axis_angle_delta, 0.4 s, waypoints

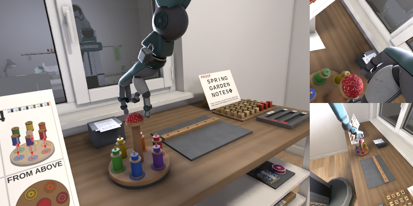R 544 272 179, 0 0 -100, 89 46 1, 38, tips 15 10 124, 15 84 126, 6 43 74. Base. Camera 97 427 323, 87 -42 -26, -45 -89 -9

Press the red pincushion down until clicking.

position: -2.5 -1.3 0.1; rotation: -0.54 0.84 -0.08 0.1; gripper: 3.9; thumb: 0.0 0.0 0.0; index: 0.0 0.1 0.0; middle: 0.0 0.0 0.0
base: 0.0 0.0 0.0
